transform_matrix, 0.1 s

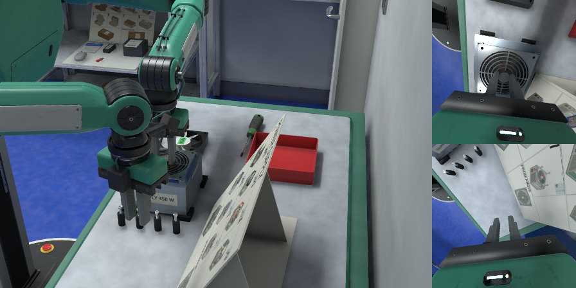R 559 -445 203, 1 0 -100, 95 -31 1, 20. L 505 -132 118, 0 0 -100, 100 0 0, 24. Base. Camera 859 -1146 795, -19 84 -52, 98 22 0
right matrix: 0.308 0.951 0.006 0.559 0.951 -0.308 0.000 -0.445 0.002 0.006 -1.000 0.203; gripper: 0.020
left matrix: -0.001 1.000 -0.002 0.505 1.000 0.001 0.002 -0.132 0.002 -0.002 -1.000 0.118; gripper: 0.024
base: 0.000 0.000 0.000

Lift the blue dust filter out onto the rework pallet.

right matrix: 0.276 0.961 0.007 0.553 0.961 -0.276 -0.001 -0.412 0.001 0.007 -1.000 0.197; gripper: 0.026
left matrix: 0.002 1.000 -0.001 0.506 1.000 -0.002 0.000 -0.125 0.000 -0.001 -1.000 0.145; gripper: 0.000
